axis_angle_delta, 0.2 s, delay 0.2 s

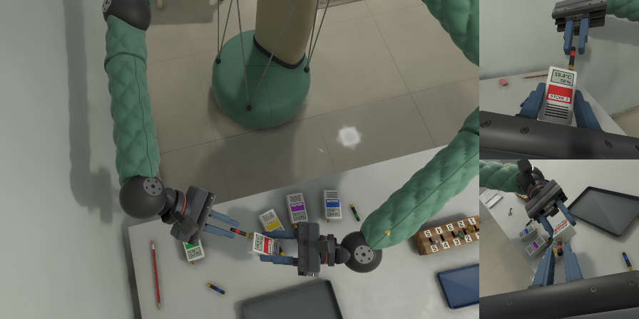R 787 487 181, -34 75 -57, 94 31 -15, 16. L 761 572 132, 58 -79 -19, -81 -54 -22, 44. Camera 845 560 923, -25 -21 -95, -65 76 0

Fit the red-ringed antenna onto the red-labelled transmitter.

right position: 0.0 0.1 -0.1; rotation: 0.34 -0.75 0.57 50.6
left position: 0.0 0.0 0.0; gripper: 3.4
